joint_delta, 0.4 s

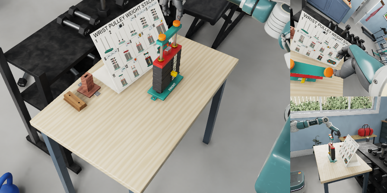R joints 88 59 -79 61 73 -62 19, 678 -475 329, 1 1 -100, 97 -26 1, 47, tips 12 16 124, 24 77 125, 6 77 125, -10 40 66, -21 39 60. Torso joints 727. Base. Camera 125 536 1108, 38 -55 -75, -83 -56 0

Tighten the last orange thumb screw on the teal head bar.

R497517501529497497513499t505501500i500500500m500499500r500501500l499500500 B500500500
